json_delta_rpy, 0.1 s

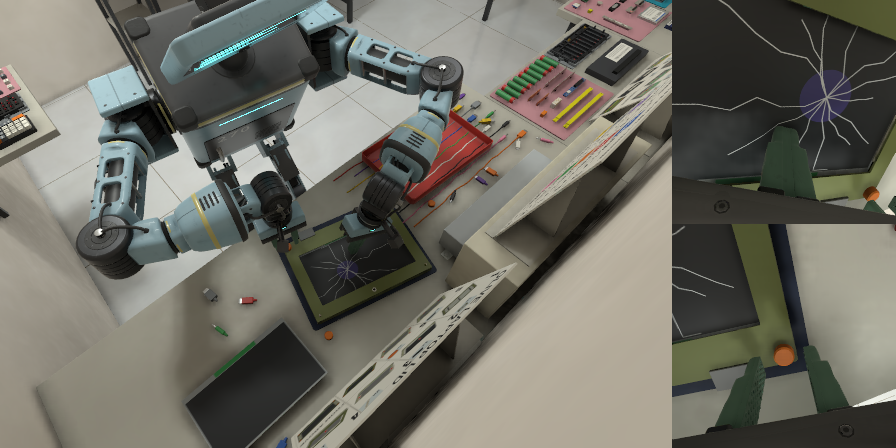R 427 -72 54, 1 0 -100, -9 -100 0, 37. L 519 68 29, -3 -34 -94, -9 -94 34, 0. Base. Camera 899 -174 907, -45 24 -86, 52 86 -4

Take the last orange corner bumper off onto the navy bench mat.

{"right": {"position": {"x": -0.2, "y": -0.1, "z": -4.5}}}
